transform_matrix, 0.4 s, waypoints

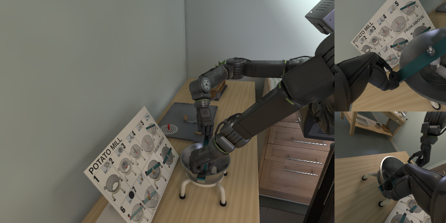R 453 123 994, 1 -2 -100, -42 91 -2, 13, tips 12 22 104, 13 59 106, 5 36 60, -8 34 54, -18 33 48. L 442 336 995, 1 -1 -100, -99 -13 -1, 19, tips 12 -16 105, 12 -58 105, 6 -37 61, -8 -34 54, -18 -33 48. Base. Camera 340 841 1498, 33 -82 -47, -94 -33 -7
right matrix: -0.908 -0.419 0.010 0.453 -0.419 0.908 -0.020 0.123 -0.001 -0.022 -1.000 0.994; gripper: 0.013; thumb: 0.012 0.022 0.104; index: 0.013 0.059 0.106; middle: 0.005 0.036 0.060; ring: -0.008 0.034 0.054; little: -0.018 0.033 0.048
left matrix: 0.125 -0.992 0.014 0.442 -0.992 -0.125 -0.007 0.336 0.009 -0.013 -1.000 0.995; gripper: 0.019; thumb: 0.012 -0.016 0.105; index: 0.012 -0.058 0.105; middle: 0.006 -0.037 0.061; ring: -0.008 -0.034 0.054; little: -0.018 -0.033 0.048
base: 0.000 0.000 0.000

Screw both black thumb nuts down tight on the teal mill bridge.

right matrix: -0.924 -0.382 0.000 0.451 -0.382 0.924 -0.006 0.125 0.002 -0.005 -1.000 0.994; gripper: 0.000; thumb: 0.013 0.034 0.101; index: 0.014 0.048 0.103; middle: 0.005 0.037 0.060; little: -0.018 0.033 0.049
left matrix: 0.076 -0.997 -0.005 0.437 -0.997 -0.076 0.004 0.337 -0.005 0.005 -1.000 0.994; gripper: 0.012; thumb: 0.013 -0.022 0.104; index: 0.013 -0.052 0.105; middle: 0.006 -0.037 0.063; ring: -0.008 -0.034 0.055; little: -0.017 -0.033 0.050
